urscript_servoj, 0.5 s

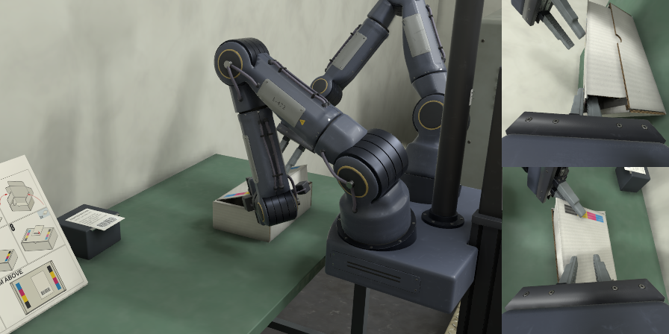R joints 4 29 15 126 14 8 74, 415 -49 923, 28 51 -81, 94 3 34, 30. L joints -10 63 -27 138 135 92 -88, 414 72 887, 71 -66 -25, -33 0 -95, 6. Torso joints 523. Base. Camera -388 1267 1483, 53 -78 -34, -82 -57 1
servoj([0.0719, 0.5117, 0.2672, 2.1999, 0.2470, 0.1381, 1.2937]) # right
rq_move(186) # right
servoj([-0.1764, 1.0968, -0.4672, 2.4071, 2.3628, 1.5994, -1.5436]) # left
rq_move(241) # left
set_torso([0.523])
set_base([0.000, 0.000, 0.0000])

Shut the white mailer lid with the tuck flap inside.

servoj([0.0985, 0.5385, 0.2822, 2.1567, 0.2175, 0.1853, 1.2490]) # right
servoj([-0.1421, 1.0842, -0.5039, 2.4088, 2.3024, 1.6126, -1.5324]) # left
rq_move(199) # left
set_base([0.000, 0.000, -0.0001])
